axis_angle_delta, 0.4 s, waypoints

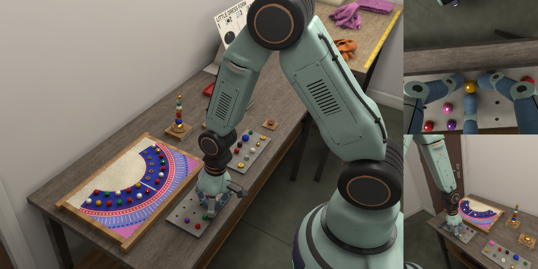R 305 -87 827, -1 0 -100, 83 55 -1, 22, tips 0 -19 147, 17 9 146, -16 9 146. Base. Camera 244 612 1646, 11 -77 -62, -98 -18 5

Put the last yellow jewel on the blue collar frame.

position: 0.0 0.0 -0.5; gripper: 0.6; thumb: 0.0 0.8 -0.3; index: -1.1 -0.5 -0.5; middle: 1.0 -0.5 -0.5
base: 0.0 0.0 0.0
